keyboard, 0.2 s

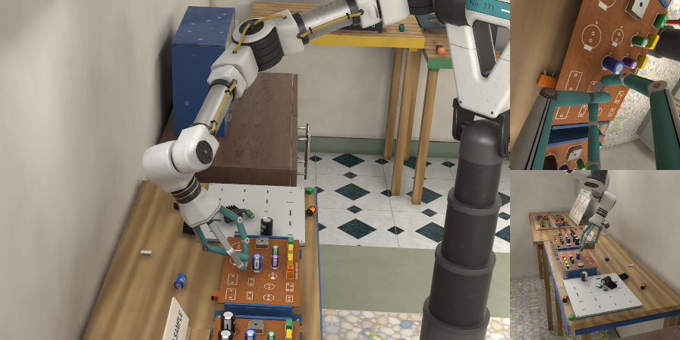R -9 968 1455, 52 85 6, 84 -50 -19, 24, tips 0 19 187, 17 7 199, -16 6 199. Base. Camera 1033, 1 45 89, 100 -2 0

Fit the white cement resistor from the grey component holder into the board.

> d7 f9 s7 k5 q2 l3 x15
